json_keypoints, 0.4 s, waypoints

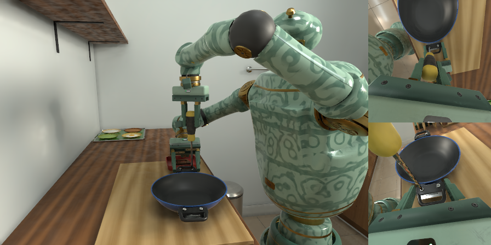R 441 -67 71, 14 81 -57, 98 -18 -1, 71. L 425 -59 231, -1 -1 -100, 82 -57 -1, 29. Base. Camera 621 698 384, -22 -96 -19, -97 22 -1
{"right": {"points": [424.3, -164.1, 139.0, 396.2, -58.9, 71.1, 486.0, -74.9, 70.3]}, "left": {"points": [427.0, -58.0, 350.6, 445.5, -73.3, 230.5, 405.0, -45.3, 230.8]}, "base": [0.0, 0.0, 0.000]}

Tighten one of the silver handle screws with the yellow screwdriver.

{"right": {"points": [424.9, -163.2, 139.8, 401.9, -59.5, 70.8, 481.8, -73.7, 70.5]}, "left": {"points": [428.3, -58.2, 349.4, 426.7, -78.9, 229.6, 424.7, -39.6, 229.3]}, "base": [0.2, 0.2, 0.001]}
